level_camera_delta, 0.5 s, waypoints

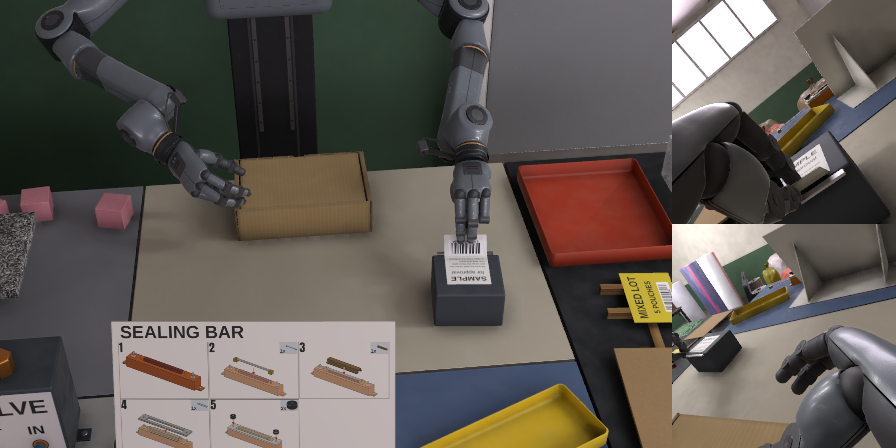R -208 1129 1579, 87 48 13, 13 3 -99, 60, tips 17 8 123, 27 85 125, 6 85 124, -13 41 66. L 205 1152 1439, -1 85 -52, 1 52 85, 0, tips 17 -39 123, 24 -53 125, 6 -53 124, -13 -40 65. Base. Camera 1256, -1 61 79, 100 2 0

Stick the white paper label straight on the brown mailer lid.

R501491524489492526501t500500500i500501499m500500500r500500500 L498431492500500500501t501490497i499508497m500504498r500500494 B500500500
